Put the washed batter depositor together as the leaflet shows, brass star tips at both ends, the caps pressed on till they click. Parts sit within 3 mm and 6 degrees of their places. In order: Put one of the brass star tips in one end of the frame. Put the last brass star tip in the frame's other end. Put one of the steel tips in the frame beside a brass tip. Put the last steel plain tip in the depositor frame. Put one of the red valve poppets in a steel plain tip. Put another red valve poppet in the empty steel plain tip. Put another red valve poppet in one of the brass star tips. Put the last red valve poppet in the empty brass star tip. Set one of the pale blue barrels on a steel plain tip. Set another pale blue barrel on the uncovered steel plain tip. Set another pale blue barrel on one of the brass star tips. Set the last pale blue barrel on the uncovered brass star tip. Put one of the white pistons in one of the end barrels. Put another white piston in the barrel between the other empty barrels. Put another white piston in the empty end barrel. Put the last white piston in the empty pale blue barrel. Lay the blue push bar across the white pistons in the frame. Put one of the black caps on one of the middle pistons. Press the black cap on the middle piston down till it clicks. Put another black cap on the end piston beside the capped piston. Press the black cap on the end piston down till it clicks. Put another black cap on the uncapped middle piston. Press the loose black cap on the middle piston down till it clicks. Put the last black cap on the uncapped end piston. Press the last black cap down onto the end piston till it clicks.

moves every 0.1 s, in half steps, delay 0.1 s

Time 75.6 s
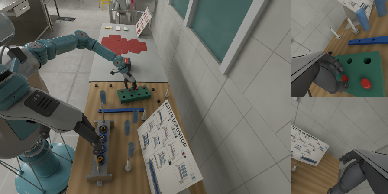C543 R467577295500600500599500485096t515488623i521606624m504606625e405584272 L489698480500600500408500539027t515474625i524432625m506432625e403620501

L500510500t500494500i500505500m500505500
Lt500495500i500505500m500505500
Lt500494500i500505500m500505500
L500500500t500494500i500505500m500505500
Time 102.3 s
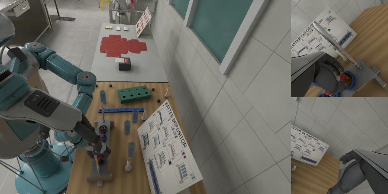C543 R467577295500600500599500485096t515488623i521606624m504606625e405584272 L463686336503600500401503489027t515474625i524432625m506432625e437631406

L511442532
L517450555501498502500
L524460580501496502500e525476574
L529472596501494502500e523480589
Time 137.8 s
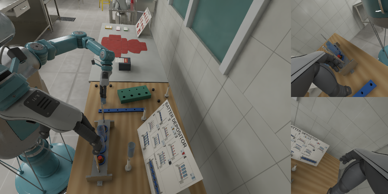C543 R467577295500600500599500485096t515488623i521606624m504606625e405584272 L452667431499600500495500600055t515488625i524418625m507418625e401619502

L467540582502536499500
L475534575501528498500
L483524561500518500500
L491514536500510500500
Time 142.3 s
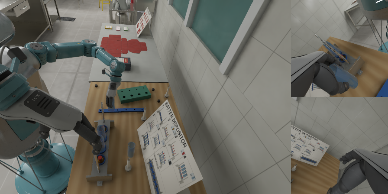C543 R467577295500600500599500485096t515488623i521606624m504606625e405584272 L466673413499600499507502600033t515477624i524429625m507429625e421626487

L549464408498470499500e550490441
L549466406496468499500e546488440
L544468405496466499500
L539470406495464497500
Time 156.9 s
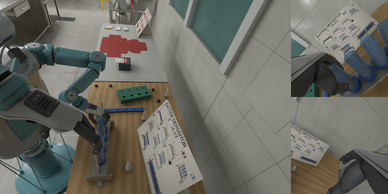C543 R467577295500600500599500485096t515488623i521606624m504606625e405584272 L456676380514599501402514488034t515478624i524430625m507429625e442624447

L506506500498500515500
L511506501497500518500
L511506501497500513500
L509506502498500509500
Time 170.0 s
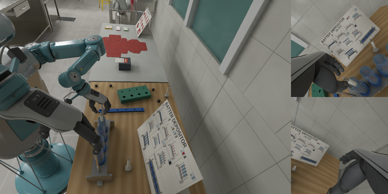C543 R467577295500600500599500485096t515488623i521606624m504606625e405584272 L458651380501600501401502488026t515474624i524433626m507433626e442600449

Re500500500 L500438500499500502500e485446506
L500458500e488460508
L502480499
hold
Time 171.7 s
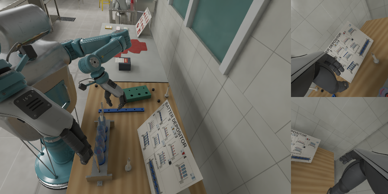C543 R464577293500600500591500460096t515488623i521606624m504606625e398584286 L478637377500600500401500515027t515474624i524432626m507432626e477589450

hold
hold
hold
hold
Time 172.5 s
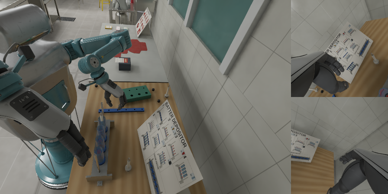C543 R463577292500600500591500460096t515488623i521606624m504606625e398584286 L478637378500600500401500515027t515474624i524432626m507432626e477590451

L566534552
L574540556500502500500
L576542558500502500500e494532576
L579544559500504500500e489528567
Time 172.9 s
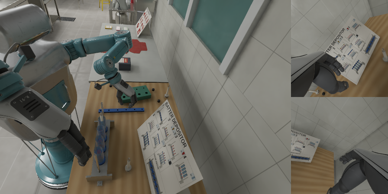C543 R463577292500600500591500460096t515488623i521606624m504606625e398584286 L491644388500600500401500516027t515474624i524432626m507432626e477596465

L577544560
L579542559499504498500
L579540559499504498500
L577540560
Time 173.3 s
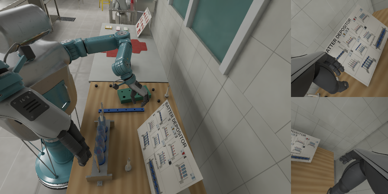C543 R464577292500600500591500460096t515488623i521606624m504606625e398584286 L508653400500600500402500519027t515474624i524432626m507432626e475603478

L577540560500502500500
L579538559500504500500e488518530
L582538556499504498500e491512519
L583536554
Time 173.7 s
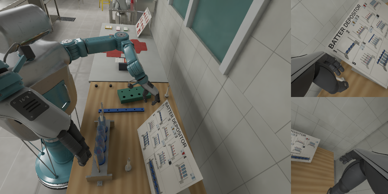C543 R463577292500600500591500460096t515488623i521606624m504606625e398584286 L524662413499600500402499521027t515474624i524432626m507432626e472608486

L585536551499502498500
L585536545
L583532539499502498500
L572522528499502498500
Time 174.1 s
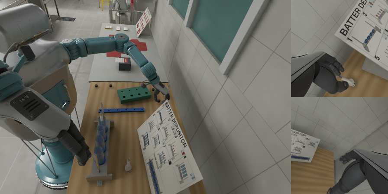C543 R463577292500600500591500460096t515488623i521606624m504606625e398584286 L542669424500600500403500523027t515474624i524432626m507432626e472611486

L555516518
L529508507
L509504502
hold
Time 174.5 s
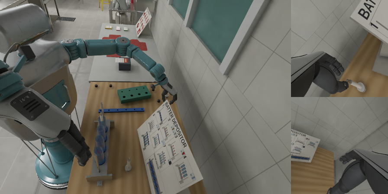C543 R464577292500600500591500460096t515488623i521606624m504606625e398584286 L553673428500600500403500524027t515474624i524432626m507432626e475614481

hold
hold
L501514502
L499530504
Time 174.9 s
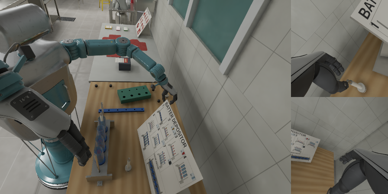C543 R463577292500600500591500460096t515488623i521606624m504606625e398584286 L553673428500600500403500523027t515474624i524432626m507432626e475614481

L499544504
L501550502e502514493
L500552500
L499548498t500497500i500503500m500504500
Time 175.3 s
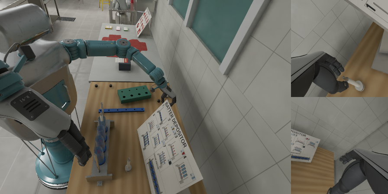C543 R463577292500600500591500460096t515488623i521606624m504606625e398584286 L553681429500600500403500523027t515474624i524432626m507432626e475617480

L500536500t500494500i500506500m500506500
L500522500
Lt500495500i500506500m500506500
Lt500495500i500506500m500506500
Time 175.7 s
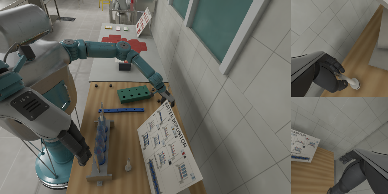C543 R463577292500600500591500460096t515488623i521606624m504606625e398584286 L553689429500600500403500523018t515470624i524437626m507437626e475620479

Lt500496500i500506500m500506500
Lt500495500i500506500m500506500
Lt500500499i500506500m500501499
Li500506500
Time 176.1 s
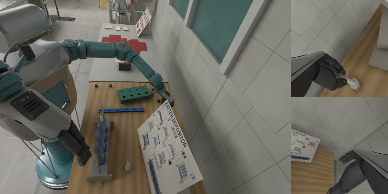C543 R463577292500600500591500460096t515488623i521606624m504606625e398584286 L553689429500600500403500523009t515466625i524443626m507443627e475620479

Lt501494498i499502499m499504498
Lt501489498i499502498m499506498
L500488500t501489498
L500476500t501491498
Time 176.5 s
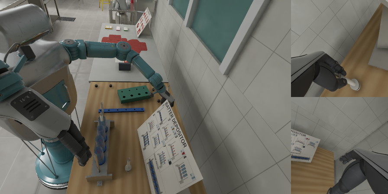C543 R463577292500600500591500460096t515488623i521606624m504606625e398584286 L553689429500600500403500523006t515466624i524446626m506444626e475620479

L500468500i499503499
L500468500
L500478500501500502500
hold
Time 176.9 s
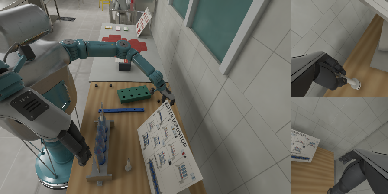C543 R463577292500600500591500460096t515488623i521606624m504606625e398584286 L553684429501600500403501523006t516465625i524445625m506443626e475618480

hold
hold
L498478499
L493452496500498500500
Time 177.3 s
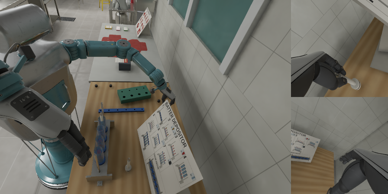C543 R463577292500600500591500460096t515488623i521606624m504606625e398584286 L553683429500600500403500523006t516465625i524445626m506443626e475618480

L478426487499496498500t499493498e495464518
L461414480501494498500e491454521
L443416468502494499500
L431424461502494499500t499491497m500506497
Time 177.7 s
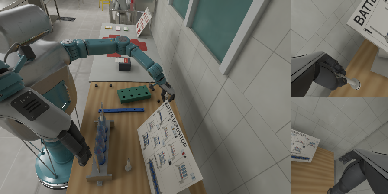C543 R464577292500600500591500460096t515488623i521606624m504606625e398584286 L549669426501600500402501521006t515465625i524446625m506443626e474611483

L421436455500496500500t500490497i499504498m500507497
L416444453500496500500t500489497
L411452450502494499500
L408458446502494501500
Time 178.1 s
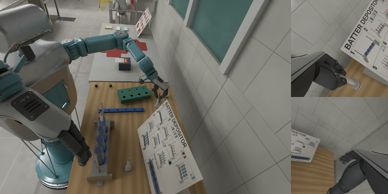C543 R464577292500600500591500460096t515488623i521606624m504606625e398584286 L534655418502600501402502517005t515465624i524446625m507443626e472605486

L408464444501496502500e508474475
L409466442500496500500e509466466
L409470440502496499500
L410472436502496501500
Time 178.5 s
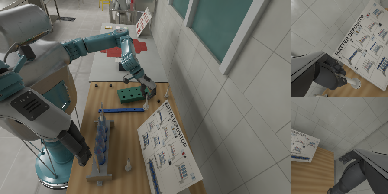C543 R463577292500600500591500459096t515488623i521606624m504606625e398584286 L515647406503600501401503514005t515465625i524446625m507443626e473600481

L411476431501496502500
L414480430500496500500
L416486428502496499500
L419490423e504472401
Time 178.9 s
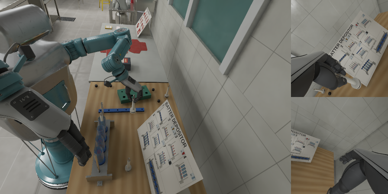C543 R463577292500600500591500460096t515488623i521606624m504606625e398584286 L496642393504600502401503511005t515465625i524446625m507443626e476594468

L421494418501498502500e498476395
L423498417501496502500e487468394
L427504416e477464392
L430504413500498500500e470474392
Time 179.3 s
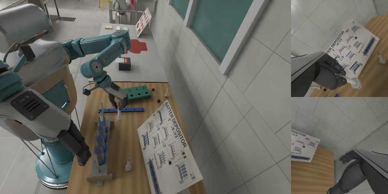C543 R463577292500600500591500460096t515488623i521606624m504606625e398584286 L479640376503600503400503508005t515465625i524446625m507443626e476589446

L432506413e466490393
L435510416500498500500e461490403
L452512430e457484420
L467510447e466488445
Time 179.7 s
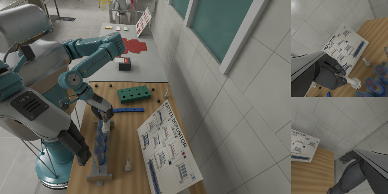C543 R463577292500600500591500460096t515488623i521606624m504606625e398584286 L465642358503600504400503507005t515465625i524446625m507443626e469585424

L484506471e484500471
hold
Lt499493497i500502499
hold
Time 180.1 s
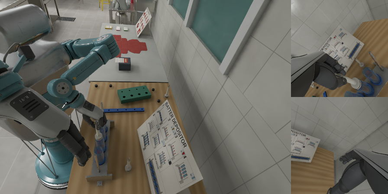C543 R463577292500600500591500460096t515488623i521606624m504606625e398584286 L461643351503600504400503506005t515465625i524446625m507443626e464584416

hold
L502508499504500499500t499492498i499501500m499506497
L503516497506500500500e501518487
L501520498506500500500e506526490
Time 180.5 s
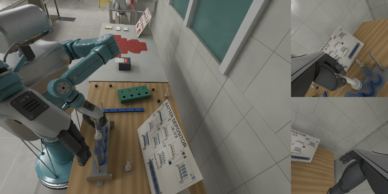C543 R463577292500600500591500460096t515488623i521606624m504606625e398584286 L461644351503600504400503506006t515465624i524446625m507443626e464584416

L502518499e508530492
L500518500e507522496
L500518500t499491497i500503499e503512497
L500512500m500507497
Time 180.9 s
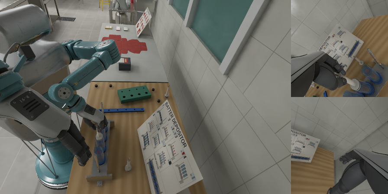C543 R463577292500600500591500460096t515488623i521606624m504606625e398584286 L461648350503600507400503506006t515465624i524445625m506443626e466589414

hold
hold
hold
hold
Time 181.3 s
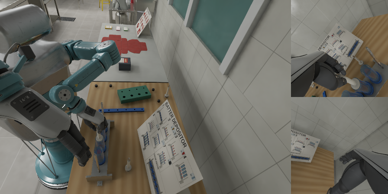C543 R463577292500600500591500460096t515488623i521606624m504606625e398584286 L461649350503600507400503507005t514465624i524446625m506443626e466590414

L500514500e506520498
L500530500498500499500e512542497
L500542500e512546497
L500546500498500499500e510544497
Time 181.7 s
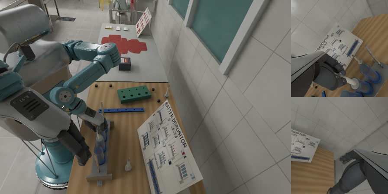C543 R463577292500600500591500460096t515488623i521606624m504606625e398584286 L461652350504600506400503507005t514465624i524446625m506443626e467594413

L498546501e507546496
L499542502498500499500e505542496
L498530501e504530499
L500520500t500493498m500505498e501524498
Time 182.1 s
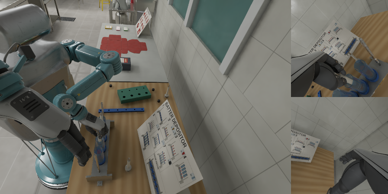C543 R463577292500600500591500460096t515488623i521606624m504606625e398584286 L461661350505600505400504506005t514465624i524446625m506443626e469603413

L500510500t500498499i500501500m500502499e502514501
Lt500501500i500499500m500499500
Lt500501500i500498500m500499500
Lt500502500i500497500m500498500
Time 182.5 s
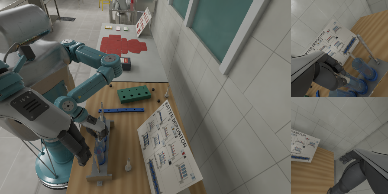C543 R463577292500600500591500460096t515488623i521606624m504606625e398584286 L461664351505600504400504506007t515466624i524446625m506443626e469606413

Lt500502500i500497500m500497500
Lt500506500i500493500m500493499
Lt500507500i500490500m500492499
Lt501505500
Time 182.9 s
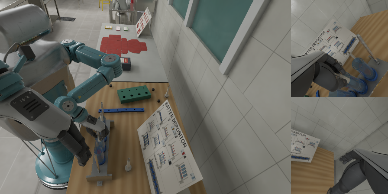C543 R463577292500600500591500460096t515488623i521606624m504606625e398584286 L461664351505600504400504506013t514469624i524442625m506439626e469606413

Lm500497500
hold
hold
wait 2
L500472500
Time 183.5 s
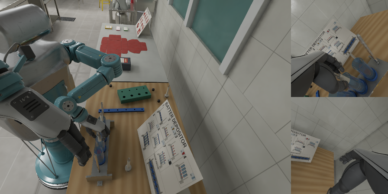C543 R463577292500600500591500460096t515488623i521606624m504606625e398584286 L461664351505600504400504506025t515473624i524433625m506433625e469606413

L500442500t500501500i499499500m500499500e498454507
L504420505e491418511
L508414512e487398520
L518424535500498500500e494406545
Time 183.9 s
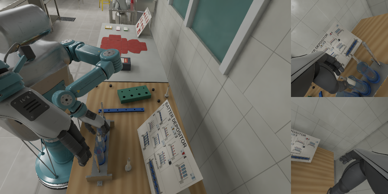C543 R464577292500600500591500460096t515488623i521606624m504606625e398584286 L462654351505600504400504506026t515474624i524433625m506432625e468597414

L531442558e505430565
L545462581501496502500e520456588
L553478593499496502500e529480604
L554490599e529496612
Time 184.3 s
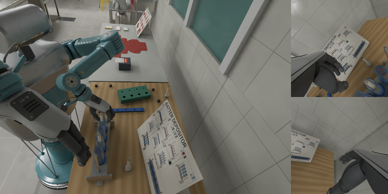C543 R463577292500600500591500460096t515488623i521606624m504606625e398584286 L467641362505600504400504505027t515474624i523432625m506432625e469582427

L556498599500496500500e522504610
L560504598
L561510595501496502500
L565514592501496502500
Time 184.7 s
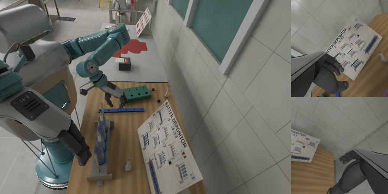C543 R463577292500600500591500460096t515488623i521606624m504606625e398584286 L479640383504600503400504503027t515474624i523432625m506432625e474583451

L567518592500496500500
L570520589500496500500e486526599
L572522588501496502500e482536594
L573520586498494501500
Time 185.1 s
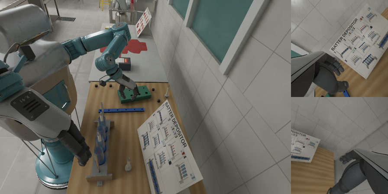C543 R463577292500600500591500460096t515488623i521606624m504606625e398584286 L493644402503600503400503500027t515474624i523432625m506432625e473589473

L573524584498494501500
L575526583
L575526583500496500500
L576528581500496500500
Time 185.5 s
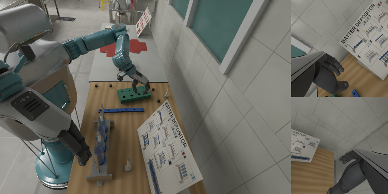C543 R463577292500600500591500460096t515488623i521606624m504606625e398584286 L509649420502600502400502497027t515474624i523432625m506432625e468597490

L576528579498496501500
L578530578498496501500e481516530
L578528580499496498500
L578528578499496498500
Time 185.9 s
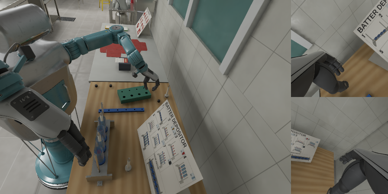C543 R463577292500600500591500460096t515488623i521606624m504606625e398584286 L525655436500600501400500494027t515474624i523432625m506432625e463603499

L576530579500496500500
L576532579498496501500
L576532579
L574532579499498498500e511510489
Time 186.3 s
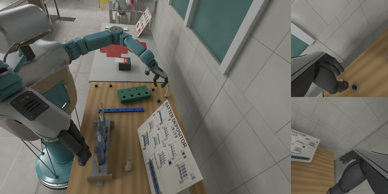C543 R463577292500600500591500460096t515488623i521606624m504606625e398584286 L541661453500600501400500491027t515474624i523432625m506432625e462606501

L574532579499498498500e514504482
L571532578
L564532576499498498500
L551530563
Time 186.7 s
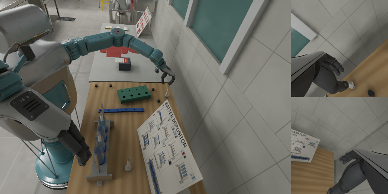C543 R463577292500600500591500460096t515488623i521606624m504606625e398584286 L556668470500600500401500490027t515474624i523432625m506432625e465608497

L534524547499498498500
L519514524
hold
hold
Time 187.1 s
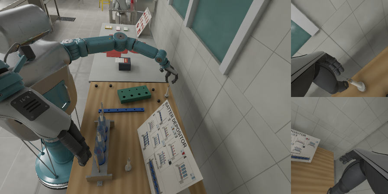C543 R464577292500600500591500460096t515488623i521606624m504606625e398584286 L564673481500600500401500489027t515474624i523432625m506432625e469612492

hold
hold
L500514500
L500530500501500502500
